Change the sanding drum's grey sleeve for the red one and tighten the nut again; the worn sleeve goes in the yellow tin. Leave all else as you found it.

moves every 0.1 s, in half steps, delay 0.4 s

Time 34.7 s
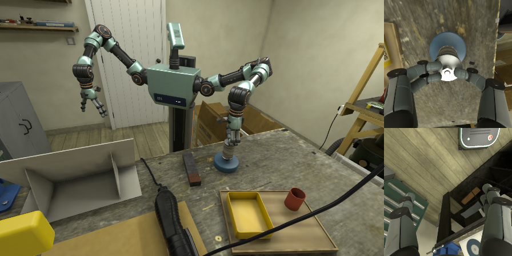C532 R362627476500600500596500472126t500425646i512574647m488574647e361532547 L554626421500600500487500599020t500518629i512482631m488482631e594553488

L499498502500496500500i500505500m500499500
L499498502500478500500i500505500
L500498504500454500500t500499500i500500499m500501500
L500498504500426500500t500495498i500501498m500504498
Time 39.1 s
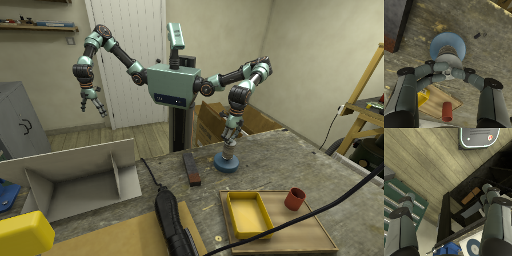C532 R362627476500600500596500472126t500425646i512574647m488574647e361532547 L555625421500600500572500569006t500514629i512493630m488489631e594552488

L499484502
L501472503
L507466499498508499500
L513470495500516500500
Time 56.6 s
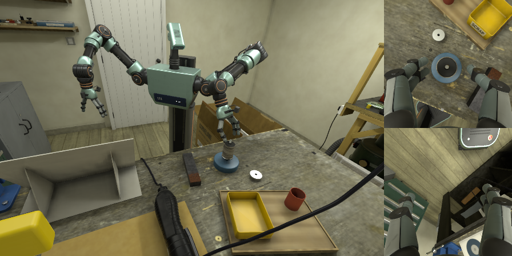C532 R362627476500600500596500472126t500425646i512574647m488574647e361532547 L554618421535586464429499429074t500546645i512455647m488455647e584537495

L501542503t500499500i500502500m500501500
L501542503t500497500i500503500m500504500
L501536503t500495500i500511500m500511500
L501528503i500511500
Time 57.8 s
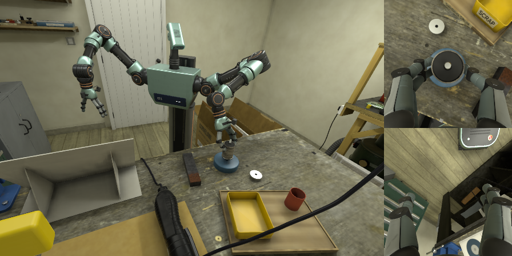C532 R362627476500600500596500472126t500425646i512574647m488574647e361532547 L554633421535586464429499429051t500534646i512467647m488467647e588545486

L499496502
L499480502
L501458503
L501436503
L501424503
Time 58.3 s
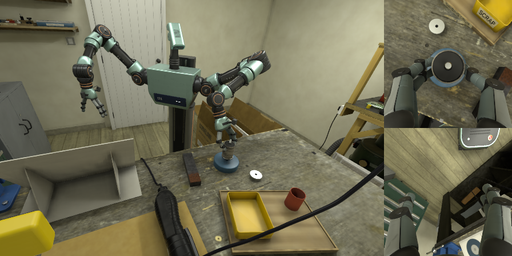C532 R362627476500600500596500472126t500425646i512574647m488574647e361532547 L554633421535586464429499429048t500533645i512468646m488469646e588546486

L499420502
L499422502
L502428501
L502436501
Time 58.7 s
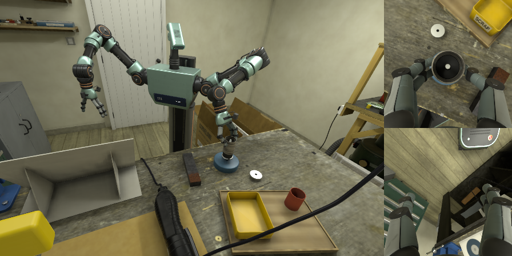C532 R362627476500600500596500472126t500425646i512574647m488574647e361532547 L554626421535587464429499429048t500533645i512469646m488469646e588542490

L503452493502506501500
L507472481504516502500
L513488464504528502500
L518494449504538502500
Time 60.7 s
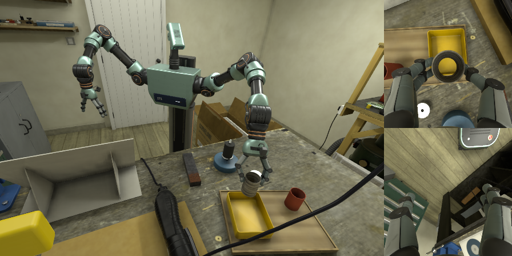C532 R362627476500600500596500472126t500425646i512574647m488574647e361532547 L565625359496587451400500507048t500533645i512469646m488469646e571546464

L498496504498500499500
L500498504
hold
hold
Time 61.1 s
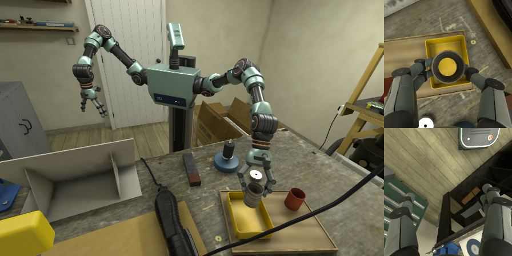C532 R362627476500600500596500472126t500425646i512574647m488574647e361532547 L566628352493587451401499512048t500533645i512469646m488469646e566551457

hold
L496510503
L492522503
L490534502
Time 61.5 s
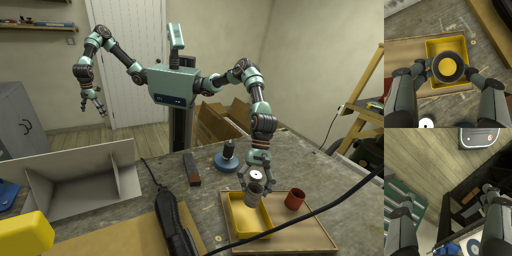C532 R362627476500600500596500472126t500425646i512574647m488574647e361532547 L566628353494586450401500513048t500533645i512469646m488469646e566551457

L493538501
L496542503
L498540504
L498536504
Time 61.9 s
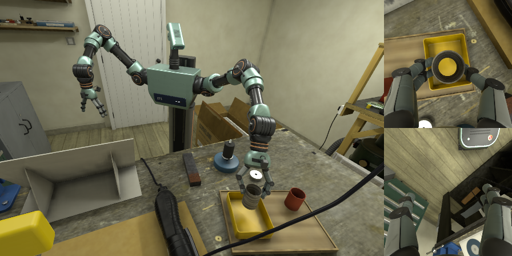C532 R362627476500600500596500472126t500425646i512574647m488574647e361532547 L565631353494586450401500513048t500533645i512469646m488469646e566552456

L498526504
L499514502
hold
hold
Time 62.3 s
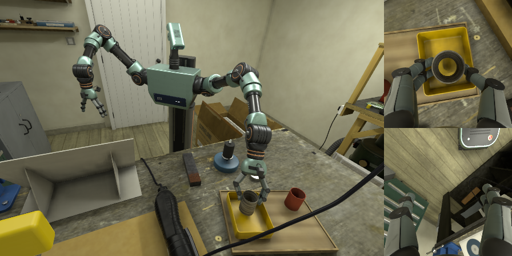C532 R362627476500600500596500472126t500425646i512574647m488574647e361532547 L564640352494586450401500512048t500533645i512469646m488469646e565555454

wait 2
L500498504
L500500504
L501504503
L499506502
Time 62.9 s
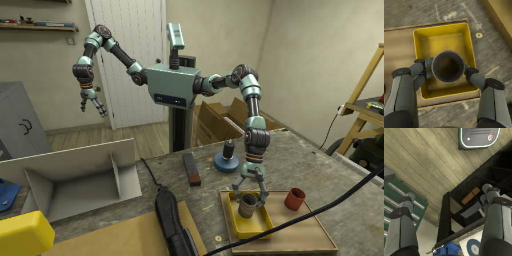C532 R362627476500600500596500472126t500425646i512574647m488574647e361532547 L564643352494586450401500512048t500533645i512469646m488469646e564557453

L499504502
L498504504
L500498504
hold
L501498503
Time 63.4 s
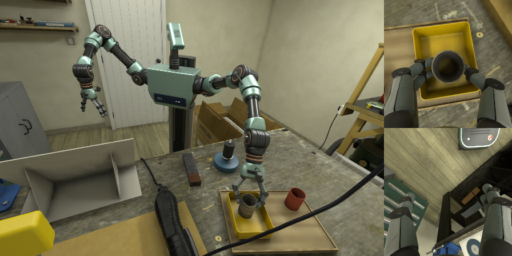C532 R362627476500600500596500472126t500425646i512574647m488574647e361532547 L564644352494586450401500513048t500533645i512469646m488469646e564557452

hold
hold
hold
L499496502t500490498i500508499m500508499
Lt500501500i500501500m500501500
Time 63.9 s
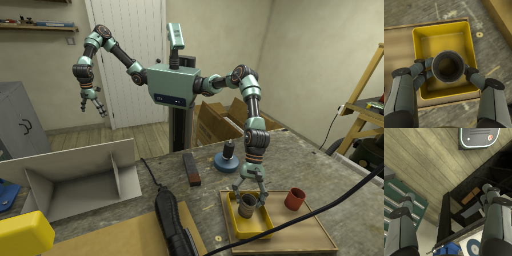C532 R362627476500600500596500472126t500425646i512574647m488574647e361532547 L564644352494586450401500512048t500533645i512469646m488469646e564557453

Lt500502500i500499500m500499500
L501494503t500502500i500497500m500497500
L500482504t500503500i500496500m500496500
L500470504t500507500i500492500m500491500
L500462504t500509500i500489500m500489500
L501462503m500491500
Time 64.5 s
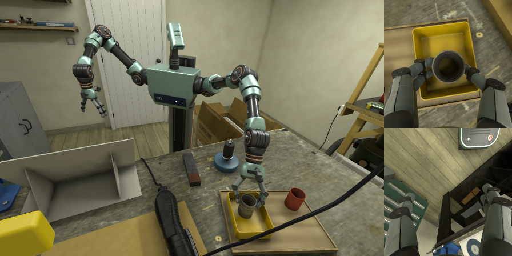C532 R362627476500600500596500472126t500425646i512574647m488574647e361532547 L564644352494586450401500512051t500536645i512468647m488468647e564557452

L504462502500498500500
L511466505500496500500
L528470511502490501500
L547472518504484500500
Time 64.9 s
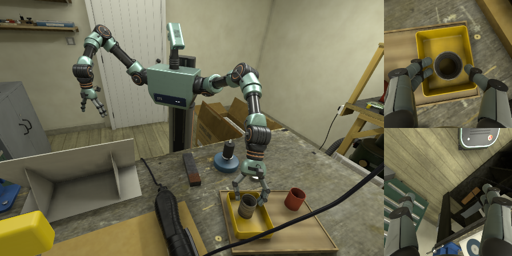C532 R362627476500600500596500472126t500425646i512574647m488574647e361532547 L564639352494586450401500513065t500542645i512460647m488460647e565555454

L567472523504476500500
L586472530504468500500
L596480530502464501500
L603488531503460499500
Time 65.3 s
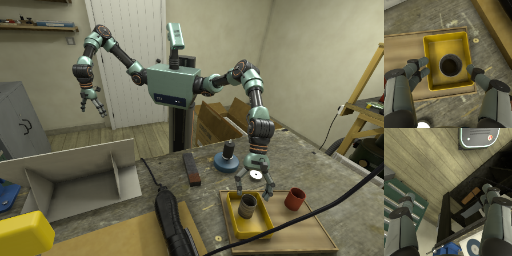C532 R362627476500600500596500472126t500425646i512574647m488574647e361532547 L566633353495586450401500510073t500545645i512455647m488456647e566552457

L606500528503458499500
L599510525503460499500
L588516520501466498500
L575516516499472497500
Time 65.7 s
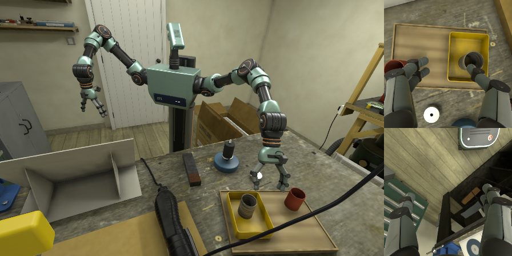C532 R362627476500600500596500472126t500425646i512574647m488574647e361532547 L581628357503588453400499492073t500546645i512455647m488456647e574553462

L554514512499478497500
L535510510499484497500
L517504506
hold
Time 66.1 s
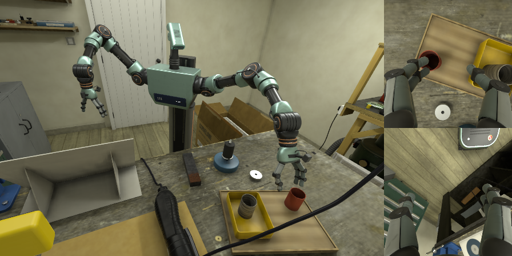C532 R362627476500600500596500472126t500425646i512574647m488574647e361532547 L602629363515589457407499464073t500546645i512455647m488455647e580557464

hold
hold
hold
hold
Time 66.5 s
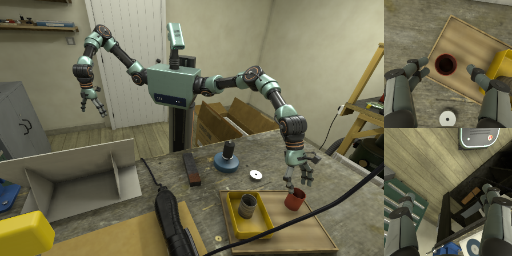C532 R362627476500600500596500472126t500425646i512574647m488574647e361532547 L613633364523588459413500451073t500546645i512455647m488455647e581560463

L504514502t500497500i500504500m500504500
L507530499t500495500i500503500
L507542499t500497500m500503500
L502544501t500495500i500504500m500503500
L499542502t500489499i500509499m500508499
L498534504t500493500i500507500m500507500
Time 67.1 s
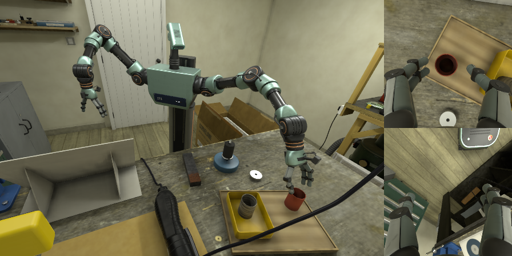C532 R362627476500600500596500472126t500425646i512574647m488574647e361532547 L613633364523588459413500451073t500546645i512455647m488456647e581561463

L498518504t500495500i500510500m500506500
Lt500496500i500505500m500505500
Lt500501500i500499500m500505500
Lt500496500i500503500m500503500
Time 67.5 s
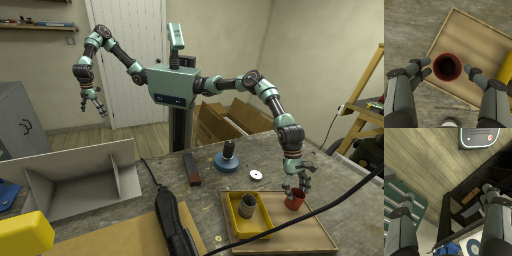C532 R362627476500600500596500472126t500425646i512574647m488574647e361532547 L614643364523588459413500451060t500538645i512461647m488461646e580564460

Lt500489498i500509499m500507499
Lt500481495i500514497m500512497
Lt500481495i500514497m500514497
L501498503t500481495i500516497m500515497
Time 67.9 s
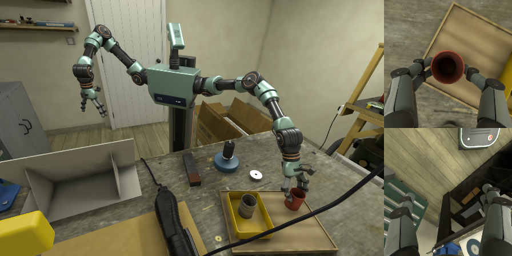C532 R362627476500600500596500472126t500425646i512574647m488574647e361532547 L614646364523588459413500451051t500534645i512466647m488467646e580565460

Lt500481495
hold
L499494502
L499484502
L498470504
L494462508
L488460516500498500500
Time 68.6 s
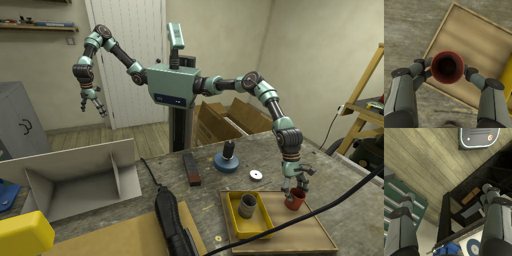C532 R362627476500600500596500472126t500425646i512574647m488574647e361532547 L614646364523588459413500452048t500533645i512468647m488468646e580566460

L472458531
L457454544502496501500
L441448558502494501500
L431442567502494501500
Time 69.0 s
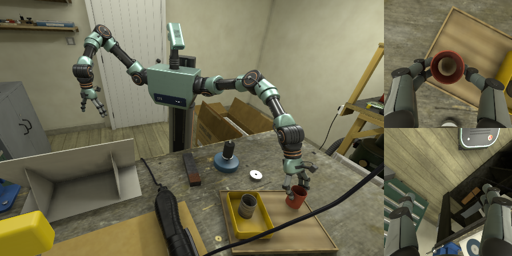C532 R362627476500600500596500472126t500425646i512574647m488574647e361532547 L614641364523588459413500451048t500533645i512468647m488468646e581564461

L426442571500494500500
L425442573500494500500
L425444573502494501500
L423444574504494502500
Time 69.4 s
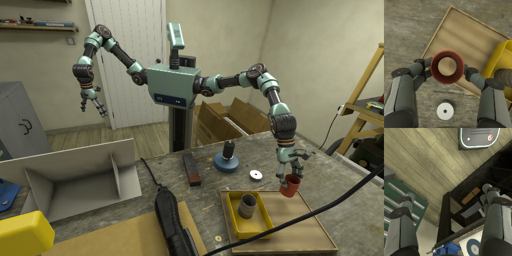C532 R362627476500600500596500472126t500425646i512574647m488574647e361532547 L606632372524589460414500449048t500533645i512468647m488468646e587558472

L425448575504492502500
L424448577502492501500
L423450578502492501500
L424454577502490501500
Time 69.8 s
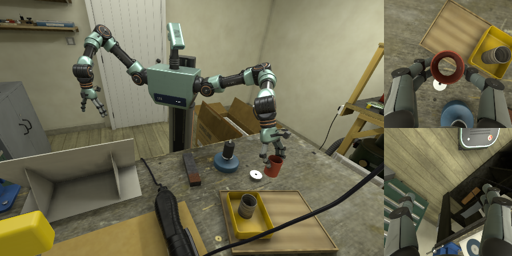C532 R362627476500600500596500472126t500425646i512574647m488574647e361532547 L590621386525588460416500446048t500533645i512468647m488468646e596559485

L424458577502488501500
L425464575502486501500
L430478568502484501500
L439492558502484501500
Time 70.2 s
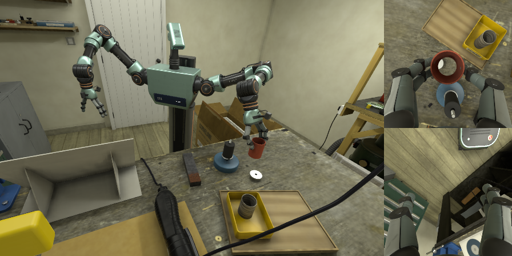C532 R362627476500600500596500472126t500425646i512574647m488574647e361532547 L575610401527588462419500441048t500533645i512468647m488468646e598556493

L458508542502488501500
L474518527501492503500
L490516513501496503500
L497506505
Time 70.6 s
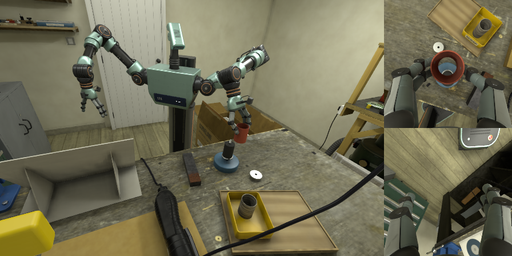C532 R362627476500600500596500472126t500425646i512574647m488574647e361532547 L560603415531588464425500434048t500533645i512468647m488468646e588538500

hold
hold
hold
L501500503
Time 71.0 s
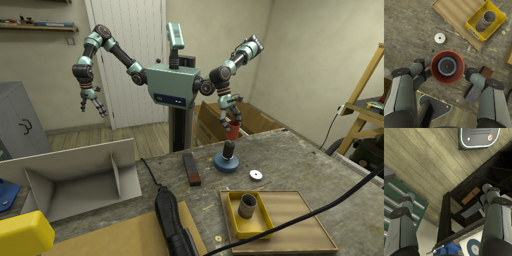C532 R362627476500600500596500472126t500425646i512574647m488574647e361532547 L554605421533588466429500429048t500533645i512468647m488468646e580530502

L502506501
L502508501
L500510500501500498500
L499510502
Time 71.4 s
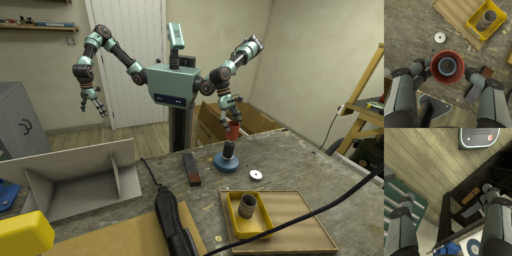C532 R362627476500600500596500472126t500425646i512574647m488574647e361532547 L554605421533588467430500429048t500533645i512468647m488468646e580530502

L499510502503500499500
L499508502
L501508503
L501510503
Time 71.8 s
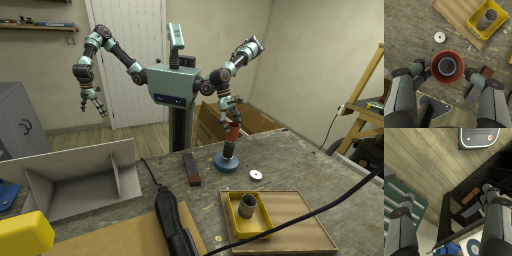C532 R362627476500600500596500472126t500425646i512574647m488574647e361532547 L554607421533588467430500429048t500533645i512468647m488468646e580531501

L501510503
L501510503
L501508503
L501508503
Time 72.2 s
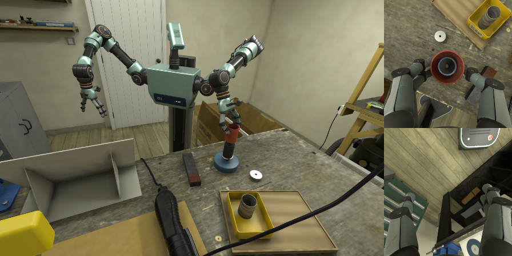C532 R362627476500600500596500472126t500425646i512574647m488574647e361532547 L553609421534589468430501429048t500533645i512468647m488468646e580531499

L501510503
L501510503
L501508503
L501508503
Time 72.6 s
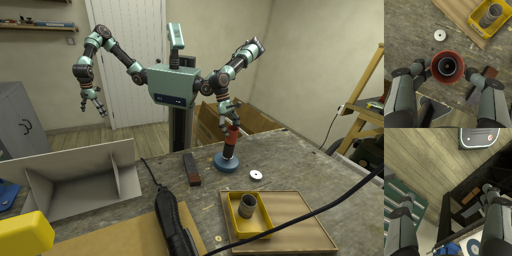C532 R362627476500600500596500472126t500425646i512574647m488574647e361532547 L554611421534589468430501429048t500533645i512468647m488468646e581532498

L501510503
L501510503
L501510503
L501506503
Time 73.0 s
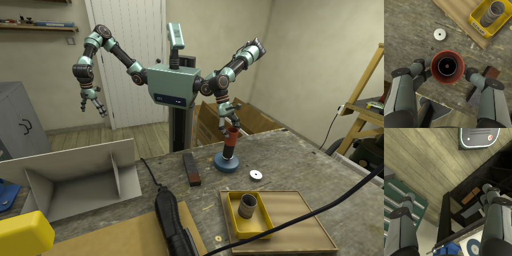C532 R362627476500600500596500472126t500425646i512574647m488574647e361532547 L554614421534589468430501429048t500533645i512468647m488468646e582533497

hold
hold
L499514502
L499530502
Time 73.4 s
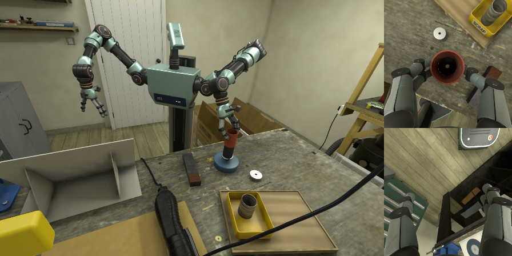C532 R362627476500600500596500472126t500425646i512574647m488574647e361532547 L554616421534589468430501429048t500533645i512468647m488468646e583535495

L501542503
L502542501
L501544503
L501542503
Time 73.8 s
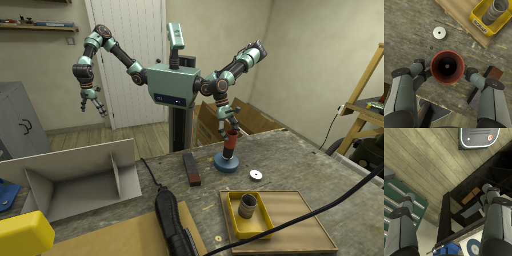C532 R362627476500600500596500472126t500425646i512574647m488574647e361532547 L554617421534589468430501429048t500533645i512468647m488468646e583535495

L501538503
L501532503
L501520503
hold
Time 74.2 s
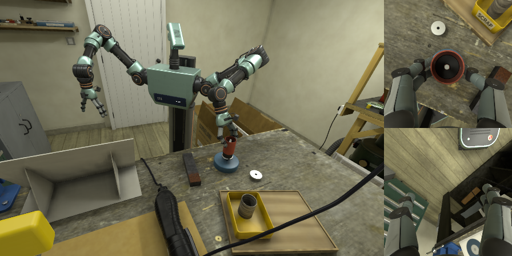C532 R362627476500600500596500472126t500425646i512574647m488574647e361532547 L554626421534589468430501429048t500533645i512468647m488468646e586540489

hold
hold
Lt500486497i500512497m500511498
L501498503t500495499i500504499m500504499
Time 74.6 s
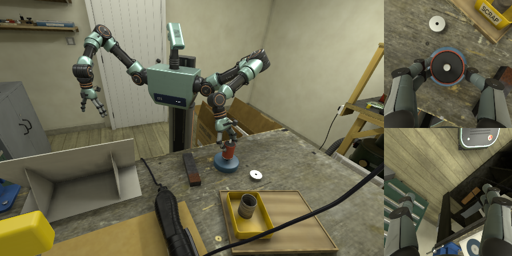C532 R362627476500600500596500472126t500425646i512574647m488574647e361532547 L554633421534589468430501429048t500532645i512467647m488468646e587544486

Lt500501500i500499500m500499500
L501494503t500502500i500498500m500498500
L501478503t500503500i500497500m500497500
L501460503t500504500i500496500m500496500
L501444503t500511500i500490500m500489500
L501438503m500491500
L502442501499498502500
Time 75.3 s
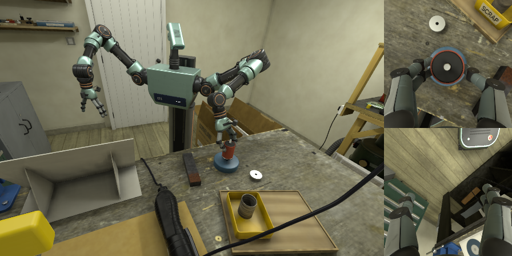C532 R362627476500600500596500472126t500425646i512574647m488574647e361532547 L554633421534589468430501429052t500535645i512466647m488466646e587544486

L508456497502496505500
L521474488506492512500
L539494479511486519500
L558514468517478526500
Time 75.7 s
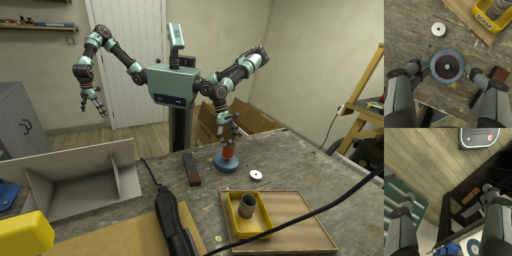C532 R362627476500600500596500472126t500425646i512574647m488574647e361532547 L554625421534589468430501429065t500542645i512459647m488459646e585539491

L572532461519474529500
L580554458518472528500
L579568460515474525500
L576576465513478519500
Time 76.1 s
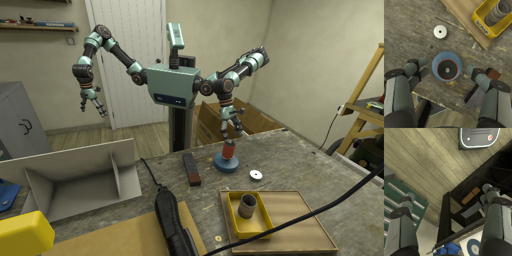C532 R362627476500600500596500472126t500425646i512574647m488574647e361532547 L557617419528592473434499425074t500546645i512455647m488456646e590544494

L573578468511480514500
L566574469508484511500
L555562473506486510500
L541546480504490506500
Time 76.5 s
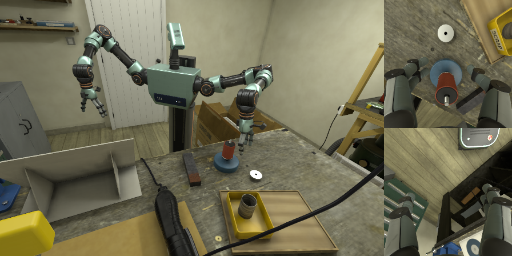C532 R362627476500600500596500472126t500425646i512574647m488574647e361532547 L572628410512599490449497414074t500546645i512455647m488456646e599563488

L528530487503492504500
L513514495
hold
hold
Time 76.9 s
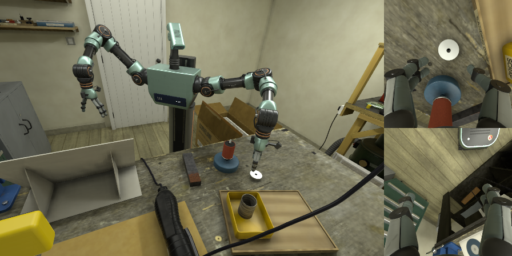C532 R362627476500600500596500472126t500425646i512574647m488574647e361532547 L586643404502600498460499408074t500546645i512455647m488456646e597565481

hold
hold
L496512503501500503500t500497500i500503500m500503500
L494526504t500495500m500504500
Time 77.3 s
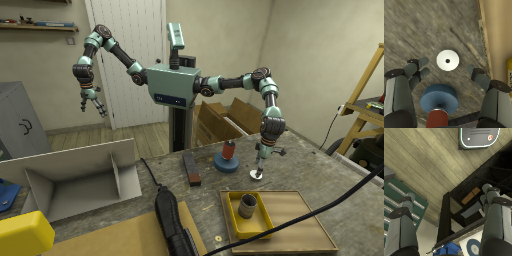C532 R362627476500600500596500472126t500425646i512574647m488574647e361532547 L590648402501600500464500407074t500546645i512455647m488456646e594565477

L496534505t500497500m500503500
L496536505t500495500i500504500m500504500
L498532504
L499526502t500489500i500511500m500511500
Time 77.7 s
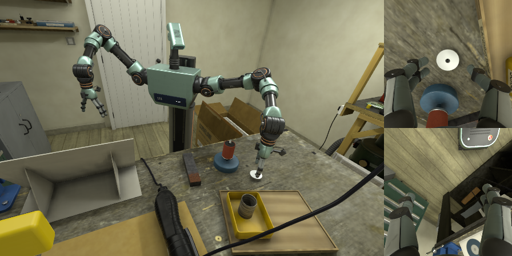C532 R362627476500600500596500472126t500425646i512574647m488574647e361532547 L589648402501600500464500407074t500546645i512455647m488456646e594565477

L501514503t500497500i500503500m500503500
Lt500491499i500507499m500507499
Lt500501500i500501500m500505500
hold
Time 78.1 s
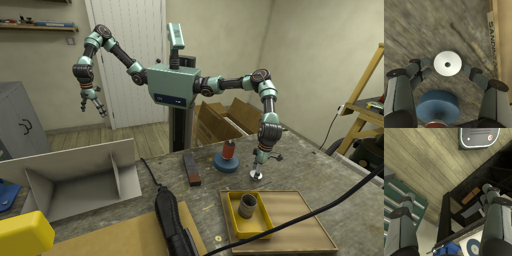C532 R362627476500600500596500472126t500425646i512574647m488574647e361532547 L588656402500600500464500407063t500540645i512460647m488460646e593566475

Lt500496500i500504500m500502500
Lt500488498i500508499m500505499
Lt500482496i500512498m500509498
Lm500510498
L498496504i500513498m500512498
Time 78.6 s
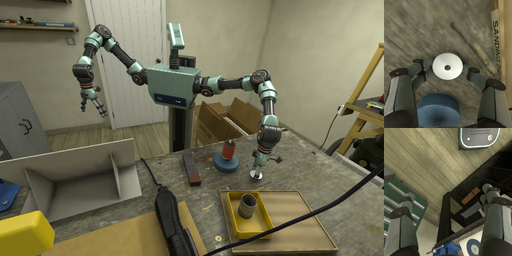C532 R362627476500600500596500472126t500425646i512574647m488574647e361532547 L589658402500600500464500407053t500536645i512465647m488467646e593567474

L498484504
L498470504t500484497
L496452505500498500500
L488438507500494500500
L478424514500488500500
L469416519500484500500
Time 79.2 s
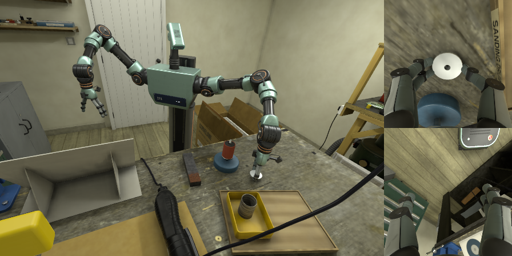C532 R362627476500600500596500472126t500425646i512574647m488574647e361532547 L588658402500600500464500407049t500533645i512466647m488468646e593566474

L460410523500480500500
L455410525500478500500
L450412530500476500500
L448414531500472500500
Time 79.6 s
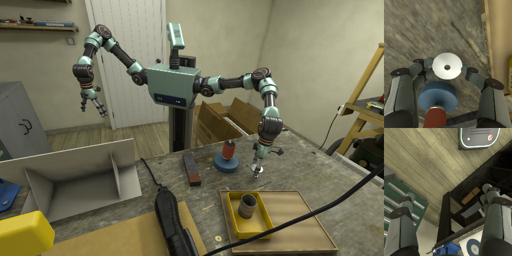C532 R362627476500600500596500472126t500425646i512574647m488574647e361532547 L586646403500600500467500405049t500533645i512466647m488468646e595564479

L442420534500468500500
L438434537502466501500
L437454539502464501500
L440472538500464500500
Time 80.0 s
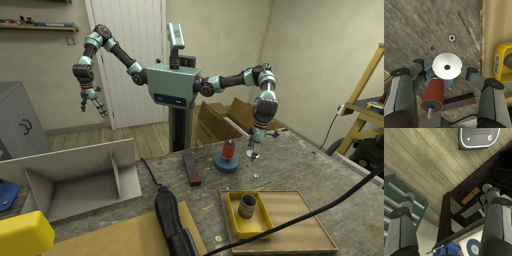C532 R362627476500600500596500472126t500425646i512574647m488574647e361532547 L577629407500600500482500402049t500533645i512466647m488468646e596559484

L446492534499466502500
L455504530499472502500
L467514522502480501500
L481518513502488501500
